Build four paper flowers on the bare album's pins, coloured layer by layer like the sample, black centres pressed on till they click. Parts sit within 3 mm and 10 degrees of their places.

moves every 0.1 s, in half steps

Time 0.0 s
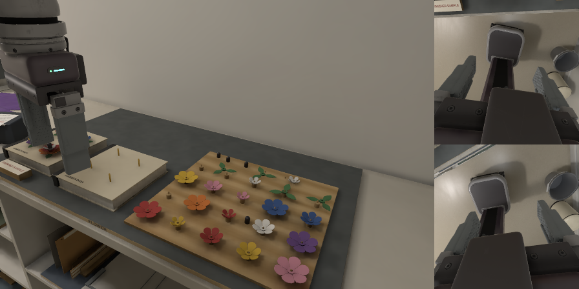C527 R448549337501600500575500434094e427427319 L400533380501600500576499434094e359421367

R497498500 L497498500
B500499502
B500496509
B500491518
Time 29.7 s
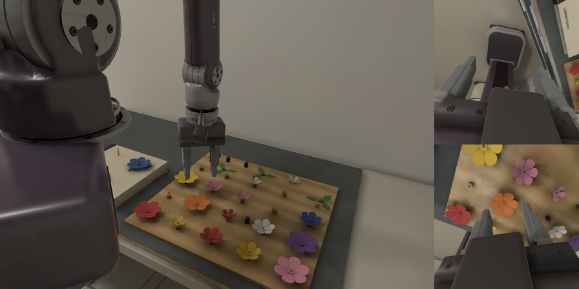C527 R493592395499600500597501523050e485467383 L380551373501600500592499539094e375440330

R588506434499478498500
R588514437500478500500
R586522438500478500500
R585526439502478499500
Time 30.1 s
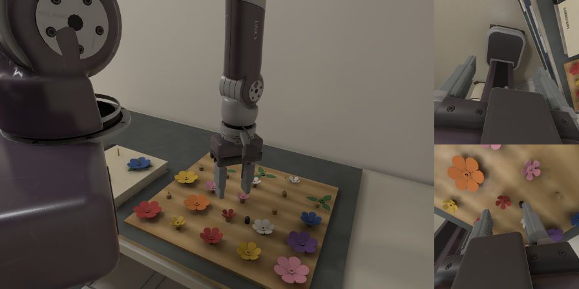C527 R512596382500600500592500538050e502469374 L380551373501600500592499539094e375440331

R577526443502478499500
R569524452502478499500
R551518465500482500500
R536514475500486500500
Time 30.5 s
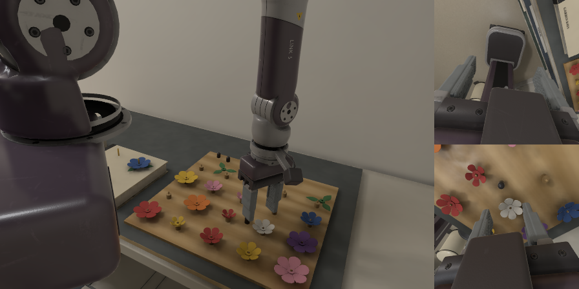C527 R525601373499600500586501551050e514474366 L381551373501600500592499539094e374440331

R519508485
hold
hold
hold
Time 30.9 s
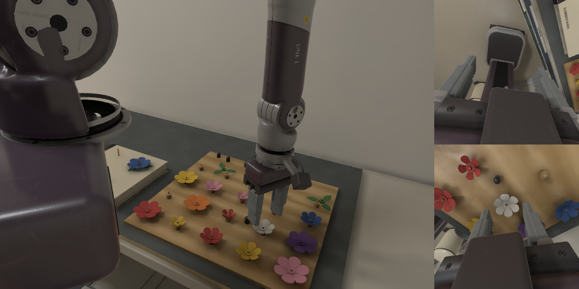C527 R526602372500600500585500552050e515476364 L380551373501600500592499539094e375440330

R498506497
R498516497
R499520498500498500500
R499518498
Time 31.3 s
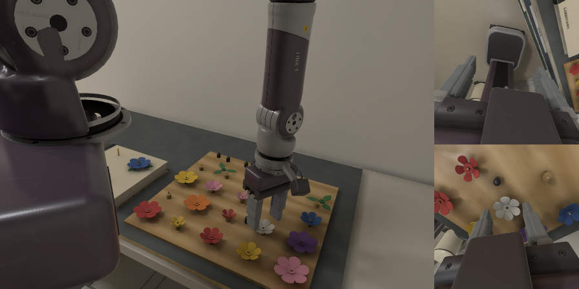C527 R526605372500600500585501553050e516479365 L380551373501600500592499539094e375440330

R499516498
R499514498
R499512498
R499508498
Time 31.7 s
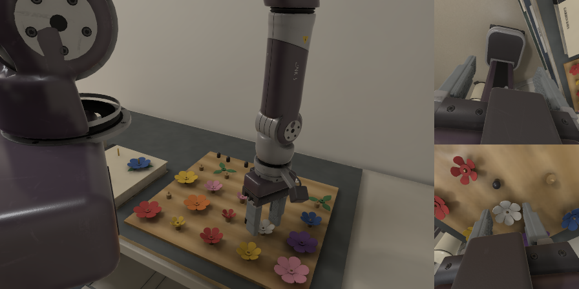C527 R526608372500600500585501553050e517482366 L380551373501600500592499539094e375440331

hold
R499500498
R499498498502500499495
hold
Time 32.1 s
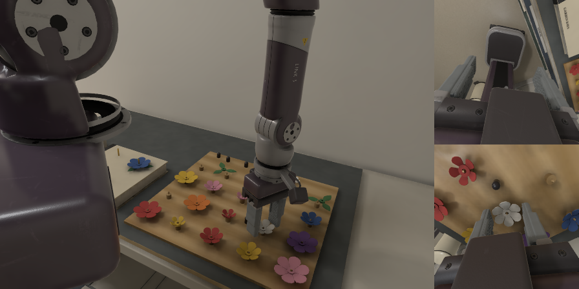C527 R526609372500600500585500553045e517482366 L380551373501600500592499539094e375440331

hold
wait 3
R499498498500500500497
R499498498500500500496
hold
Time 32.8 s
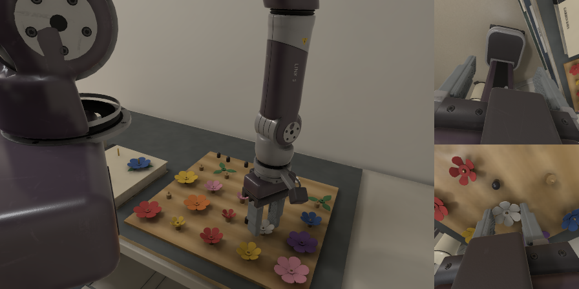C527 R526609372500600500585500553042e517482366 L380551373501600500592499539094e375440331

hold
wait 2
R499482498
R497464500
R492442503
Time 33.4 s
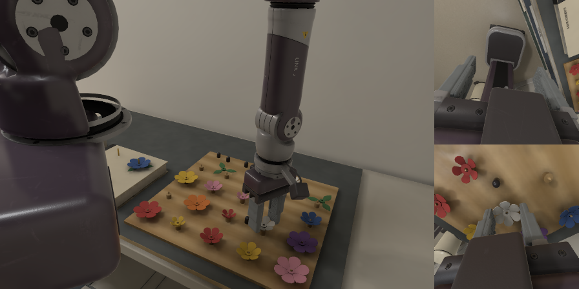C527 R526605372500600500585500553042e516479365 L381551373501600500592499539094e375440331

R482428509500502500500
R456436529500504500500
R430456547
R414478559498504501500
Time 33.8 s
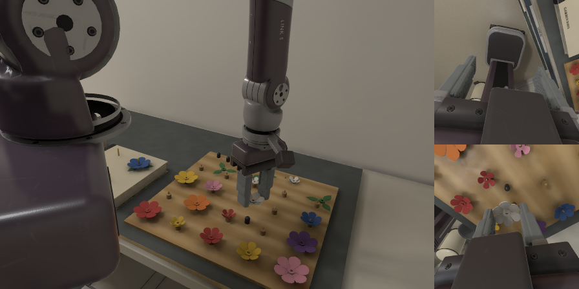C527 R518593377501600500586499551042e507467368 L380551373501600500592499539094e375440331

R409492563
R408498561500504500500
R408498561
R408498561500504500500e419502545 Le500498500
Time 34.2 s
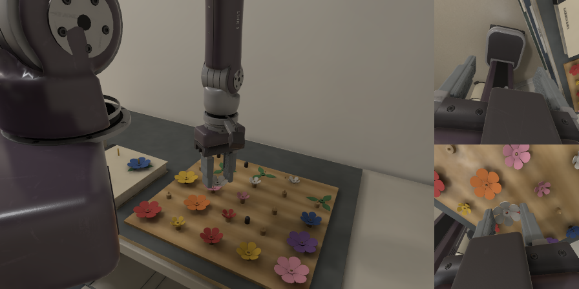C527 R499592391500600500587500549042e492466380 L380551373501600500592499539094e375440331

R407498562500504500500
R407498562
R407500562501504502500
R407500562
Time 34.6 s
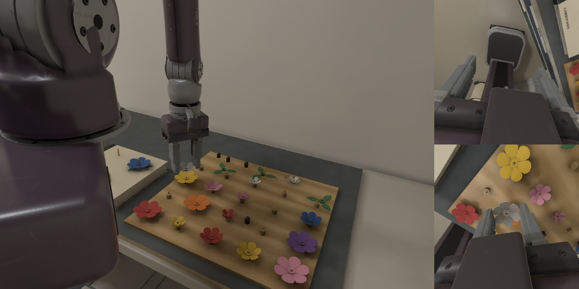C527 R480592404501600500588500547042e475467388 L380551373501600500592499539094e375439331

R407500562501504502500
R405502561
R408506561501504502500
R415510556501504502500
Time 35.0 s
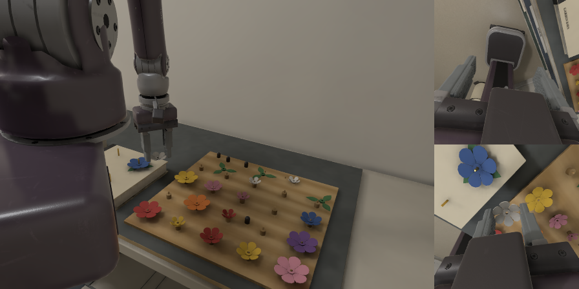C527 R461593417501600499590500544042e460470394 L380551373501600500592499539094e375439331

R427512549501504502500
R443512537
R458510525501502502500
R479506512
